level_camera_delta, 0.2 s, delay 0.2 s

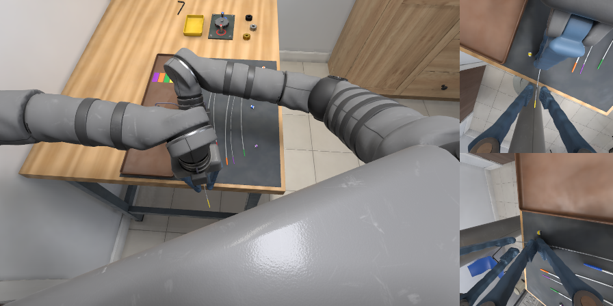R -82 590 277, 8 82 -56, -12 57 81, 0. L -70 573 209, 0 100 0, 98 0 21, 14. Camera 605, 0 89 46, 100 0 0

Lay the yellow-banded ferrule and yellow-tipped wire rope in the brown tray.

R505505470498500499500 L500500500
